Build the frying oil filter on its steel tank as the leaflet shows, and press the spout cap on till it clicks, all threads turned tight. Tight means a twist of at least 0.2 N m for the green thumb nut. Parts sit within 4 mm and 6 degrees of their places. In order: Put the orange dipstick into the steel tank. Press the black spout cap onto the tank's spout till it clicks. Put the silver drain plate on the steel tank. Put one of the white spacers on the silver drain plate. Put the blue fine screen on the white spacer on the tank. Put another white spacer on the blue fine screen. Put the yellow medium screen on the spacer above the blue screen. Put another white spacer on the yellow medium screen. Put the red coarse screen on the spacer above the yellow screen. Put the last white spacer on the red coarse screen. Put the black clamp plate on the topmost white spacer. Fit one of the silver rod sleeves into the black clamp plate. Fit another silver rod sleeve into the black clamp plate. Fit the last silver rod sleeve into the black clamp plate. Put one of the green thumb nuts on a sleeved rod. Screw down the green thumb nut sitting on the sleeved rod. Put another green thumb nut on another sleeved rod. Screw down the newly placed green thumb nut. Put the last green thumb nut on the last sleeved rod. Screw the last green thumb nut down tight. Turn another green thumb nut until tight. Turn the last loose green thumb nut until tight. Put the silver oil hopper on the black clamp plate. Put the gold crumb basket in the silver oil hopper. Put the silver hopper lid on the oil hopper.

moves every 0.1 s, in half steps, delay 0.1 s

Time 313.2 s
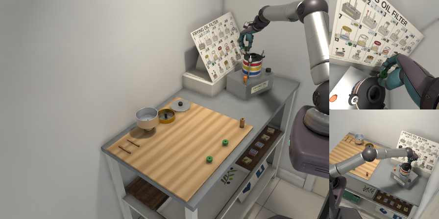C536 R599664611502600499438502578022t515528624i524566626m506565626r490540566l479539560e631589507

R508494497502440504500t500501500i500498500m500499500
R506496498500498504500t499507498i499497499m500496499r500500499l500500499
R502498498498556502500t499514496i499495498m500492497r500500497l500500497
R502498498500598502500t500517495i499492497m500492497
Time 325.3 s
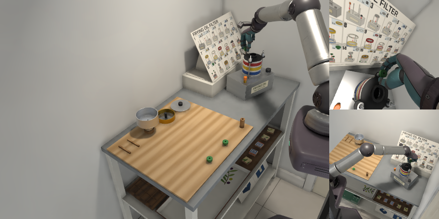C536 R600664611502600498462502592021t515529624i524566626m506566625r490540566l478539560e626584505

R502492496502486504500t500506498i500496499m500497499l501500499
R502494498t501512497i499493499m500493498r500500497l501500497
Rt501508498i499496500m500495499
Rt501509497i499496499m500495498r500500497l501500497
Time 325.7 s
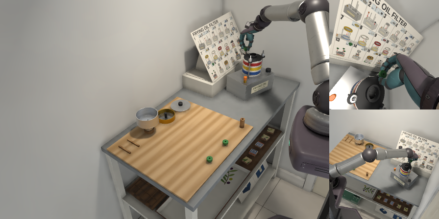C536 R599664611501600500451500587019t515530624i524564625m506566625r490540565l479539559e629585505

Rt501510497m500495498r500500497l501500497
Rt501511497i500495499m500494498
R502498498500518500500t501514496i499494498m500493497r500500497l500500498
R500498496500556500500t501516495i499493498m499492497r499500497l500500498
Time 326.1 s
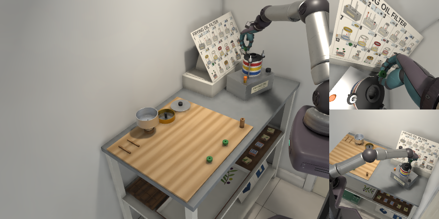C536 R600664611500600500451500587019t516530624i524563625m507565625r491540561l480539555e629585505

R500500496500590500500t501514496i499494498l500501498
R502498496500612500500t501511497i499496499m500494498r500501498l500501498
R504498498500618498500t501513497i499495499m500493498
R504496498500626498500t501515496i499493498m500492497l500501499
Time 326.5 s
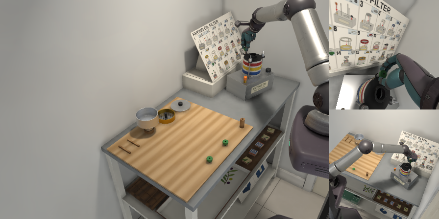C536 R599664611499600499509501600018t515531624i524563625m506566625r490540557l479540552e606581501

R504496498502630496500m499491497r499501499
R504496496502620496500l500501499
R504496496502600496500t501514495i498494498m500492497r500501499l500501499
R504496496502584498500t501515495r500502499
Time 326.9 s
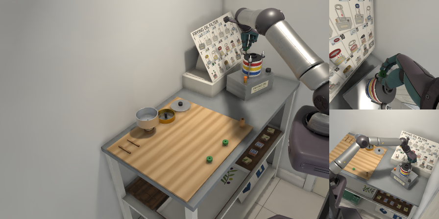C536 R599664611499600499567501574018t516531624i524563625m506565625r490541556l478541551e589591501

R504496496500572498500t500512497i499495499m500494498r500501500
R504496494500550498500t500504499i500498499m500498499
R504496494500522500500t500499500i501501500m499501500r500499501
R504496496500486500500t500498500i500504500m499503500r500499500
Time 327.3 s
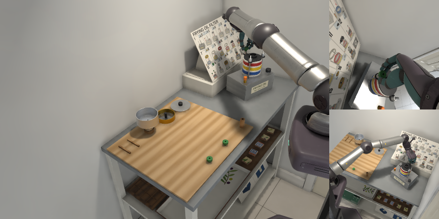C536 R600664612500600500590500544019t516529624i524563625m506565625r490542556l478542551e590607508

R504498496500458500500t500496500i500505500m500505500
R502498496500440500500m500503500
R500498494500432500500
R500500496500410502500
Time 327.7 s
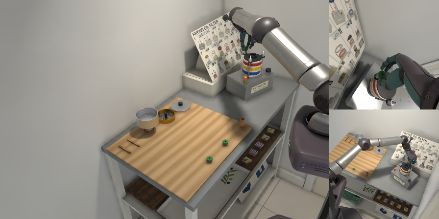C536 R600663611500600500574500567028t516525624i524568625m505569625r490541556l478542551e587596503

R500500496498388502500r500500501l500499501
R502500496500376502500i500501500m500501500r500500503l500498504
R500498496502374500500t499502500m501499500r500499508l501498507
R498496496504376502500t499505500i499497500m501496500r500499509l501499508
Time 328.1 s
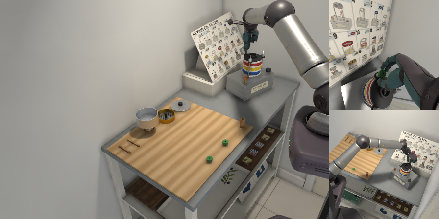C536 R600665611500600498515502599029t516525624i524569625m506569625r490541560l478540555e603582501

R496492498504376502500
R500488500504392504500t500505500m500495500l500500502
R502488500502432504500t500504500i500502500m500501500
R500490498502484504500t500504499i500499500m500498499r500500499
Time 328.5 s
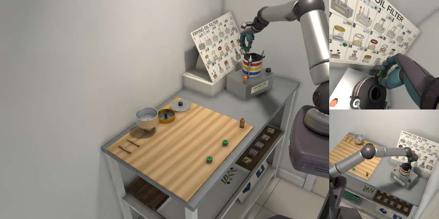C536 R600664611501600499454501589022t515529625i523567625m506566626r490540566l479539560e626584505

R500494496500544502500t501511497i500495499m500495498r500500497l500500497
R500498496500586502500m500494498l501500497
R500498498500610500500t501512496i499495499m500494498r500500497
R502496498502620500500t502513495i499494498m500493497r500500497l501501498
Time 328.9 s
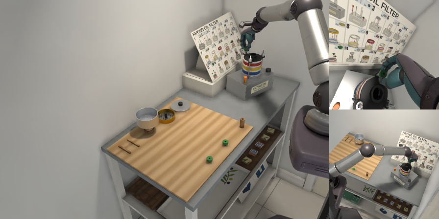C536 R600664611500600499481501598019t514531624i524566625m506566625r490540564l479539557e620581503

R502494500502626498500t503514495m499492497r500500497l501500498e340546484
R502494500502632498500r500500497l500500498
R502492498504622498500r500500497l500500498
R502492498504604496500m500494498l500500498
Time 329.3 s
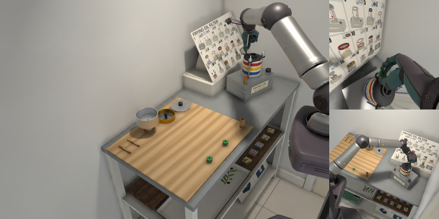C536 R599664611499600499559502581018t515531624i524565624m506564624r490540560l479540554e590590501

R504492498502586496500r500501497l500501498
R504494498500574498500t501512497i499495499m500496499r500501498
R504494498500554498500t501505499i500498500m500498499r500500501l500500501
Rt500499500i500501500m500501500
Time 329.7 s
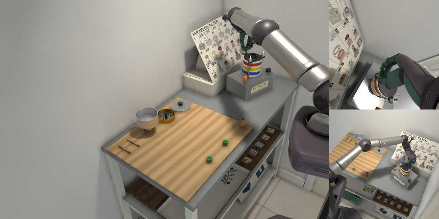C536 R599664611500600500588501547019t514530624i524565625m506564625r491541558l479540553e590607508

R504494496500494500500t501498500i500504500m500503500
R504494496500462500500t501498500i500504500m500504500
R502496494500442500500i500501500m500503500
R502498494502442500500i500499500
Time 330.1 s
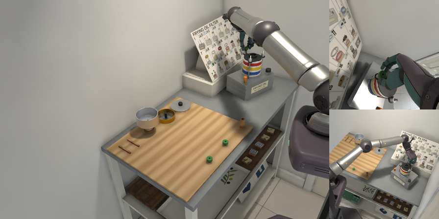C536 R600664611500600499581501558026t515527624i524569625m506568625r491540559l479540554e588600505

R500498494502460500500t500500499
R500498496i500499500
hold
Rt500498500i500501500r500500502l500500502
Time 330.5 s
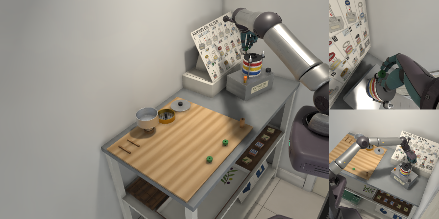C536 R600664611500600500570500572025t515527623i524567625m506568625r491540559l479540554e587594502

Rm500501500r500500504l500499504
R502498496500500500500t500498501i500502501
R502498498500472500500t500498501r499501503
R502498498500432500500r499500502l500500502
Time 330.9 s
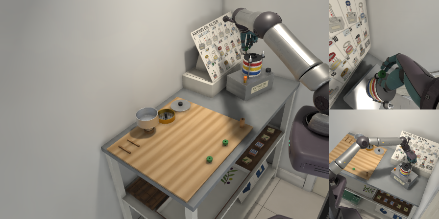C536 R600664611500600500567500574029t515524624i524569626m506569625r490540563l478539558e588593502

R504498498500398500500m501501500r500500502
R502498494500382502500r500500502
R500498496500378502500
R498496498502378502500t500502500i500498500r500500501
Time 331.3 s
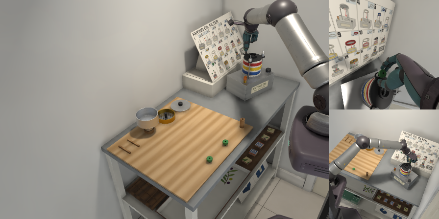C536 R600665611500600498519502598031t515524624i524569626m507570625r490540565l478539559e598583500

R498492500504378502500t500506500i500494500m500496501
R500490500504378504500i500494500
R504490500504404504500t500505500i500494500m500495500
Rt500500499i500498500m500498500
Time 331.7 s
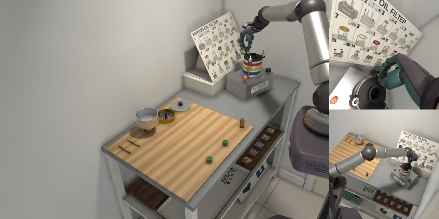C536 R599664611501600499450502586022t515528625i524564626m507567626r490540566l478539559e625584505

R504494498502504502500t500507498i499497499m499496498r500500499l501500500
R502496496500560502500t500513496i499494497m499494497r500500497l501500497
R500498496500598500500t501517495i498491497m499492497
R502496496500616500500r500500497
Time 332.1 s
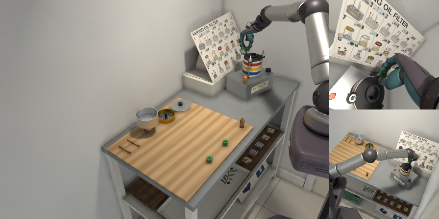C536 R599664611500600499462501593018t514530624i524562625m506565625r490540564l479539557e624583504

R504496498500620500500r500500497l501501498
R506496498502622500500l501501498
R506494498502624498500r500500497l500501498
R504494498502624496500i499490497l500500498
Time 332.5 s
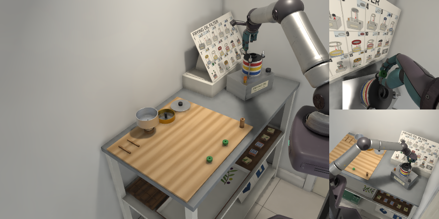C536 R599664611499600499523502597018t515531624i524563625m506565625r490540561l479540555e603581501

R504494496502612496500r500501497l500500498
R504494496502596496500
R504494496502582498500r500501498l500501498
R504494496500568498500t500510497i498494498m500496498l500501499
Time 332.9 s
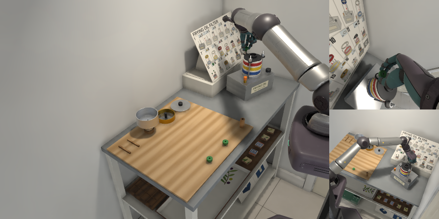C536 R599664611500600500577500564017t516530624i525562625m505564625r490541558l479540552e587596503

R504494496500546500500t500503500i499499500m500499500r500500501l500500501
R504494496500516500500t500499500i500502500m500502500
R504494494500480502500t501497500i500504500m500504500
R502496494500454502500t501497499i500505500m500506500
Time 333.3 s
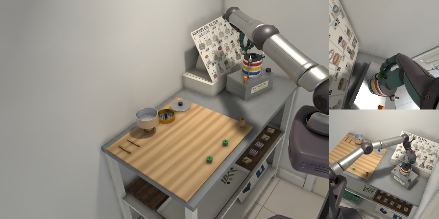C536 R600664612500600500589500546023t516527624i525564625m505566625r490541559l478541553e589607508

R500498494500436500500m500503500
R500500496500420500500t500499500
R500500496500406500500t499499500i500503500m500501500r500500502l500500502
R500498496500398500500r500500504
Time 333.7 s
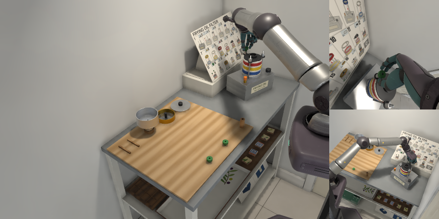C536 R600664611500600499566500575028t516525624i525568626m506569625r490541559l478541553e587595503

R500498496500394502500t499499500i499502500m501501500
R500498496502394502500i499500500r499500503l500500502
R500496498502402502500
R500492500504432502500r500500502l500500502
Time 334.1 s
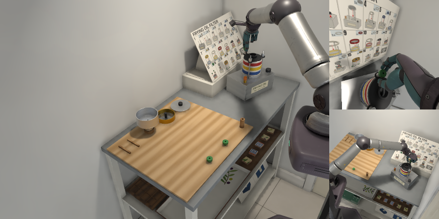C536 R600665611501600498503502600031t515524624i524570626m506570625r490541563l478540556e607581501

R498492500504464502500r500500502l500500502
hold
hold
Rr500499501l501499501
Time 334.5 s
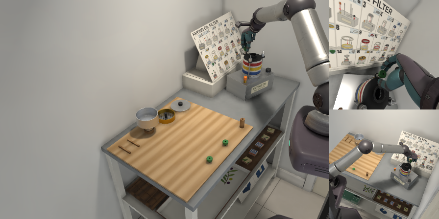C536 R600664611501600500488500599031t515524624i524570626m506570625r490541565l478540558e613580502

R502496498t500498501i500502500m500501500
R502476496t500497501i500503500m500503500
R500446494l500499501
R492424471500496500500t500499500
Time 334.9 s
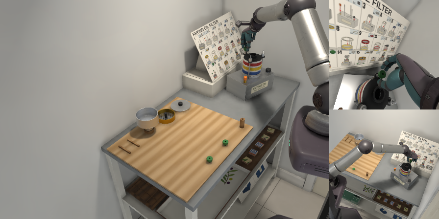C536 R600661611500600500488500599036t515521625i524572626m507573625r490540566l479539559e613579501

R479424437500492500500
R469454406500482500500e517422434
R461494387500474500500
R459530379498466500500
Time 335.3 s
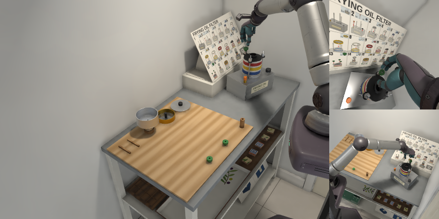C536 R596652601500600501481499598036t515521625i524573626m507573625r490540566l478539560e614570493

R456548377498462500500
R456556377498460500500
R459558379500460500500
R459560379500460500500
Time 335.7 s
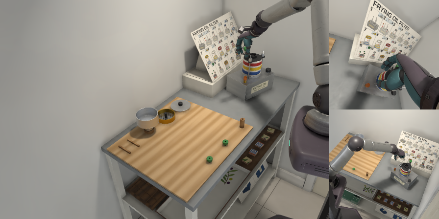C536 R587661578500600500457500590036t515521625i524573626m507573625r490540566l478539560e623560484

R457560379500460500500
R457560379498460500500
R457560379498460502500
R459562379498460502500
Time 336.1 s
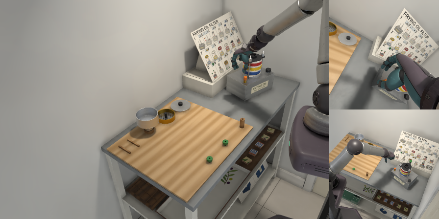C536 R580671560501600500440500580037t515521625i524573626m507573625r490540566l478539560e629559482

R457560381500460502500
R457560381500460500500
R457560381500458500500
R457560379500458500500
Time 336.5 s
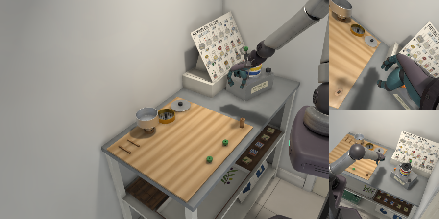C536 R572683537501600500420500560037t515521625i524573626m507573625r490540566l478539560e638563485

R457560381498460502500
R457562379498460502500
R457562381498460500500
R457562379500460500500
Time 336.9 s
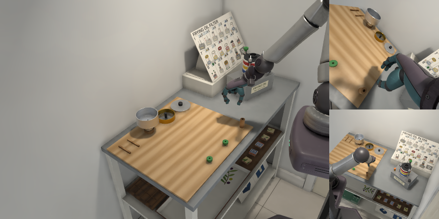C536 R564694516500600500408500539037t515521625i524573626m507573625r490540566l478539560e639570492

R457560381500460500500
R459560379500464500500
R459560381500470500500
R461556391500478500500
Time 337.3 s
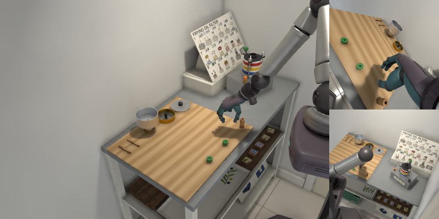C536 R557703499500600500402500520037t515521625i524573626m507573625r490540566l478539560e633576498

R469546408
R479532435
R491516465500498500500
hold
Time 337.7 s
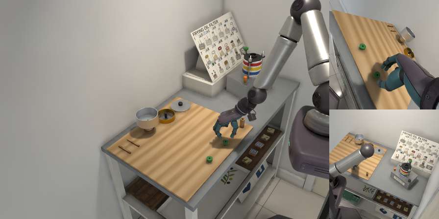C536 R552711484500600500401500513037t515521625i524573626m507573625r490540566l478539560e620582504

hold
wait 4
R500500500
hold
hold
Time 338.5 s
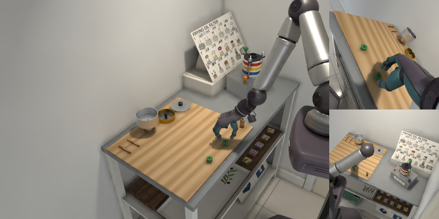C536 R551711483500600500401500512037t515521625i524573626m507573625r490540566l478539560e618583504

R502500500
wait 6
R500514498
R500530498
R500536498
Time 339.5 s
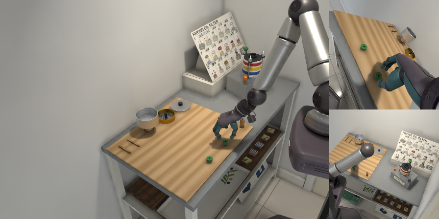C536 R551712483500600500401500512037t515521625i524573626m507573625r490540566l478539560e618586506

R500530498
R502522498e503530516
R502516498e507526513
R502510500e507516508
